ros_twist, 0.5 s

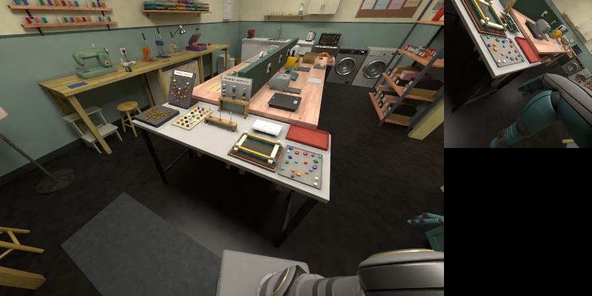R 204 -319 208, 0 0 -100, 100 0 0, 81, tips 13 -10 103, 18 89 104, 3 90 105. Base. Head 8 42. Camera 22 164 620, 74 11 -67, 14 -99 0

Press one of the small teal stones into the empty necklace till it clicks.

twist: {linear: {x: 0.002, y: -0.001, z: -0.001}, angular: {x: 0.00, y: 0.00, z: 0.00}}
gripper: {position: 0.081}
thumb: {thumb_x: 0.000, thumb_y: 0.000, thumb_z: 0.000}
index: {index_x: 0.000, index_y: 0.000, index_z: 0.000}
middle: {middle_x: 0.000, middle_y: 0.000, middle_z: 0.000}
cmd_vel: {linear: {x: 0.101, y: 0.129}, angular: {z: -0.369}}
head: {pan: 0.00, tilt: 0.00}
